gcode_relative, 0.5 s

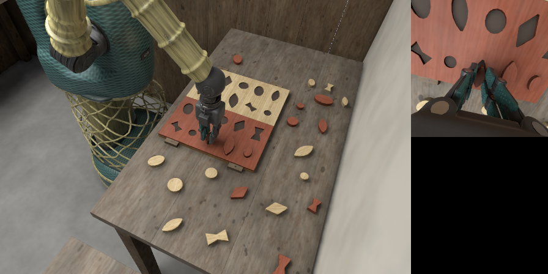R 617 -231 56, 0 1 -100, 100 2 0, 20. Base. Camera 906 -813 852, -29 55 -78, 88 47 0

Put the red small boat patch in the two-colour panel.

G91 G1 X-0.1 Y7.0 Z-14.1 A0.0 B0.0 C0.5 S0.0
